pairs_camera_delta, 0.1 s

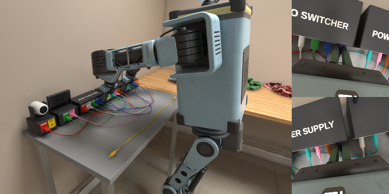R -164 -56 1308, -40 74 54, 49 -32 81, 11. L -269 14 1136, -39 74 55, 49 -33 80, 11. Base. Camera 1320, 4 -92 -39

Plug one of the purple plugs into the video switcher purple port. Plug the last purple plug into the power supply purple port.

R: position x=+1 y=-1 z=-1 grip=+15 | L: position x=+2 y=-1 z=-1 rotation rx=+0.0 ry=+0.0 rz=+0.0 grip=+10
